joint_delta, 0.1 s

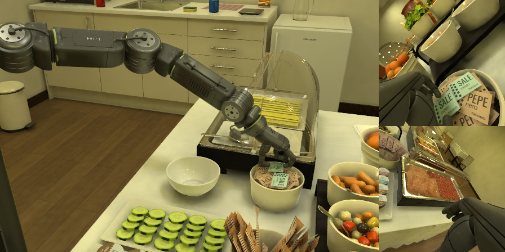R joints 135 4 -111 116 -92 68 -69, 405 72 307, 0 0 -100, 100 0 0, 81, tips 13 -10 103, 18 89 104, 3 90 105, -11 90 102, -24 88 86. L joints 54 84 -87 50 95 -20 17, 400 781 88, 8 11 -99, -71 -70 -13, 21, tips 14 -16 91, 14 -61 92, 5 -38 54, -8 -35 48, -18 -35 44. Torso joints 706. Camera 1048 201 625, -81 40 -44, 44 90 0

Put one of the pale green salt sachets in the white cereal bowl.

L515521509527467480520485t500496499i501505498m500500500r500501501l500500500
